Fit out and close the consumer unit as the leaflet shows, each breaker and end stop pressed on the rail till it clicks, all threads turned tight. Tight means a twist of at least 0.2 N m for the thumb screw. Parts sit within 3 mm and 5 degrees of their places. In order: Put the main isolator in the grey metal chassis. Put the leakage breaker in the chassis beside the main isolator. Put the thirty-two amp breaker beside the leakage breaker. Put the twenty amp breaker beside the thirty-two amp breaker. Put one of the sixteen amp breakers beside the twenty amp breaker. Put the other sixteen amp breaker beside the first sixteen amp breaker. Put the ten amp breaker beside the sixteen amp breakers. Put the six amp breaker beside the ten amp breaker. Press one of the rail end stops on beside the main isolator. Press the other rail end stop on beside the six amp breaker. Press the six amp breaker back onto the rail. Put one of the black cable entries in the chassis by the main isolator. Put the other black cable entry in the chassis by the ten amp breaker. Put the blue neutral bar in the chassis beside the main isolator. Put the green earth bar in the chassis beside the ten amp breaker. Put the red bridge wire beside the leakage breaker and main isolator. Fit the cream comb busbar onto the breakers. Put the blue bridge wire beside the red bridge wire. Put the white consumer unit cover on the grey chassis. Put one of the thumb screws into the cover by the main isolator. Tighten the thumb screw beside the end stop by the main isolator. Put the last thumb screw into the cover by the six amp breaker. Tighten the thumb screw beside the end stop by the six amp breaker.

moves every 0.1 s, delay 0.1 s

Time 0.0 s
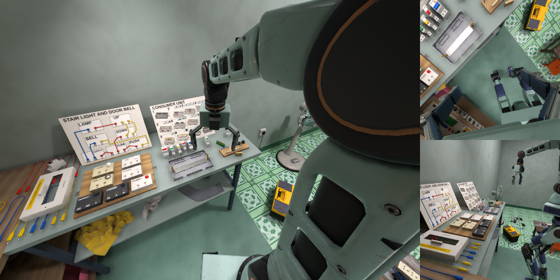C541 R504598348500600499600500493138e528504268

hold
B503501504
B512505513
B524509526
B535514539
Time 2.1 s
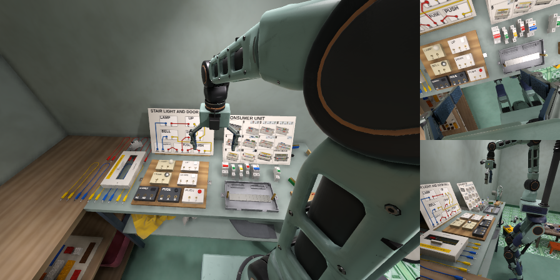C541 R504598348500600499600500493138e528504268

R502506504500495500500
R505514509500488500484
R509525515500479500500
R512534520500471500480
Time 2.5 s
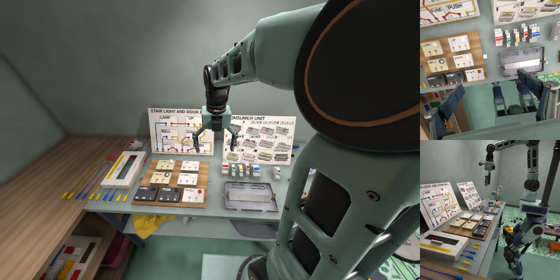C541 R506602351500600499600500507123e528505270

R514539524500467500500
R515541526501465500479
R515542526501463500500
R514541526501464500479
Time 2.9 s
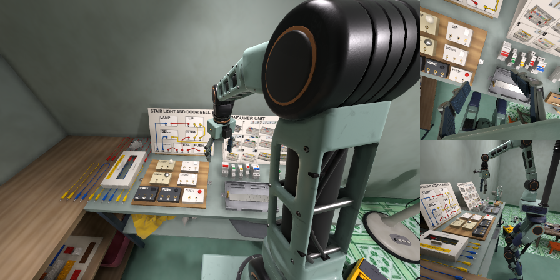C541 R512620361500600499584501555097e526509284

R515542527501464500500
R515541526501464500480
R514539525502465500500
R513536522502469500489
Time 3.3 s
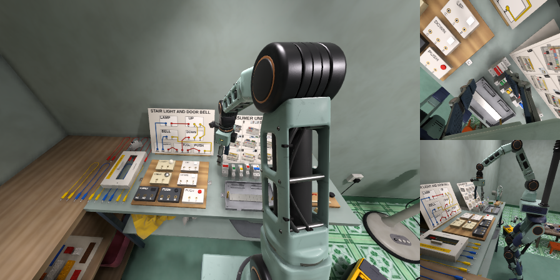C541 R519638372500600498542502591070e529517300

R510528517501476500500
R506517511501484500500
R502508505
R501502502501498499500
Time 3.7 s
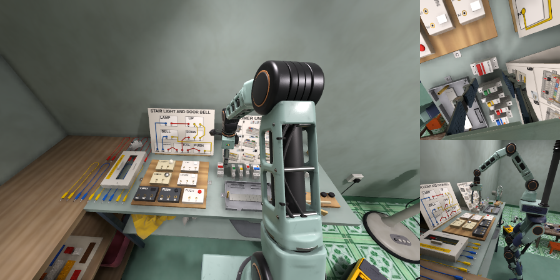C541 R523649379500600499511501599065e533525311

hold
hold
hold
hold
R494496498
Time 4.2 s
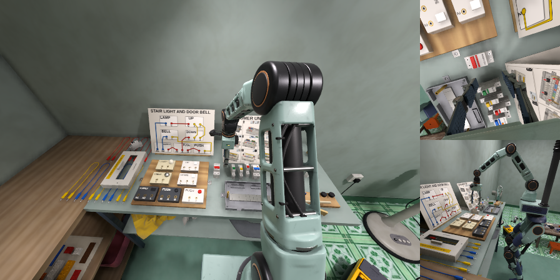C541 R523649379500600500510500599065e533525311

R487493496
R478495494
R474499492500501501500
R477504493
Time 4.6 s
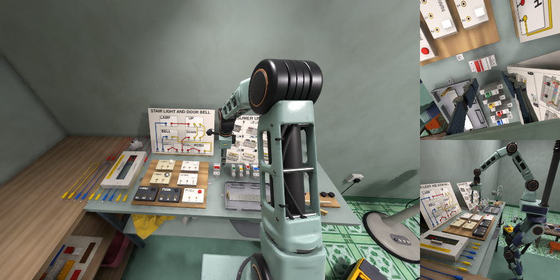C541 R518647378500600500510500599065e530524310

R485506496
R493505499
hold
R500500499
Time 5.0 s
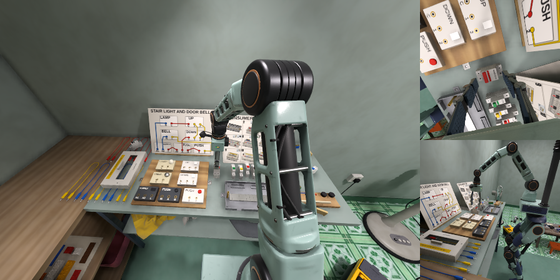C541 R510649376500600500511500599065e528524310

hold
hold
R500503500
R500506500500500500496
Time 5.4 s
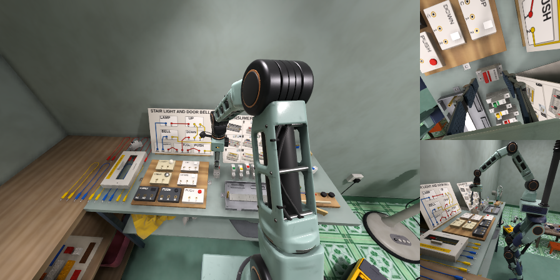C541 R510649376500600500511500599065e528524310

R501510500
R501514499
R500517499
R500517500
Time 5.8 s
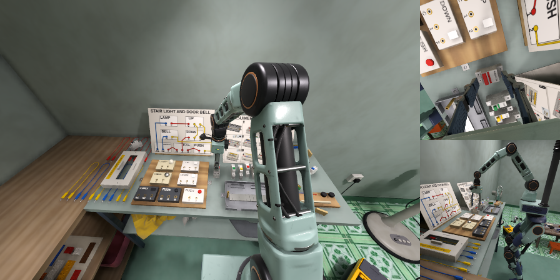C541 R511654376500600500511500599061e527526312

R500514500
R500509500
R500504500
hold
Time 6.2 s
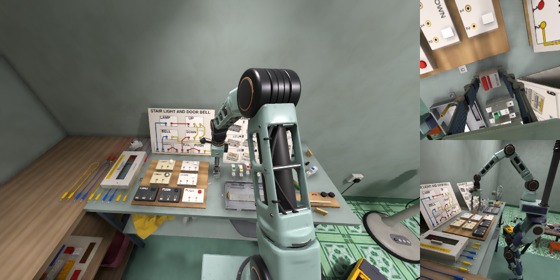C541 R510659376500600500511500599061e527528315

hold
R500500500500500500472
hold
hold
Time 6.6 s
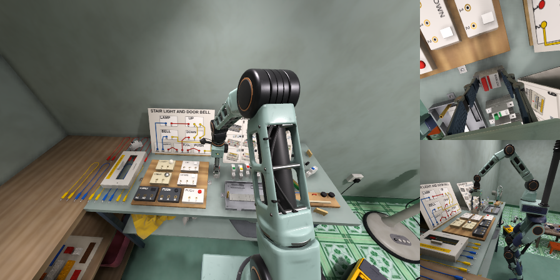C541 R511660376500600500511500599054e527529315

hold
hold
hold
hold
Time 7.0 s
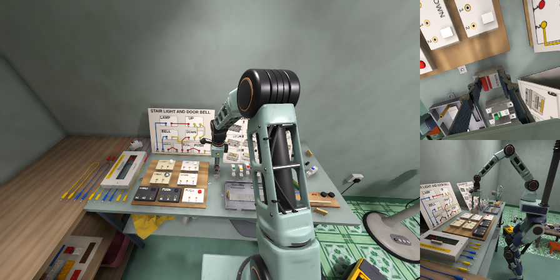C541 R511660376500600500511500599044e527529315

hold
R500497500
R501492499
R503483495
R506474490
R511466481500499500500
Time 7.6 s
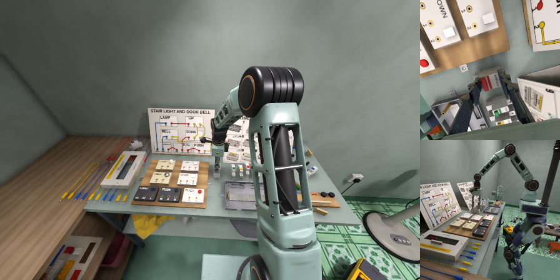C541 R511656374500600500511500599044e528526312

R516464472
R520469465500499500500
R523477460
R525485456499499500500
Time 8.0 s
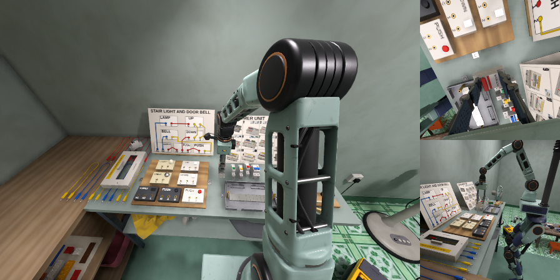C541 R519641361499600502510499600044e533512292

R526492455499498500500
R524503458
R521512464499499500500
R515516475
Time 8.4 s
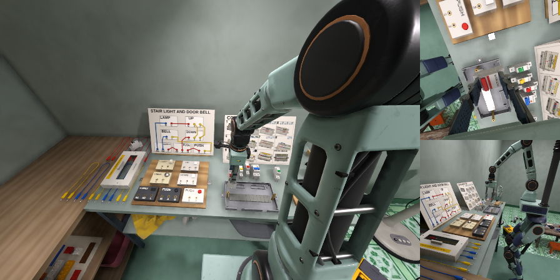C541 R528639344499600502508498600044e535508281

R509513485
R504508492
hold
R500499500
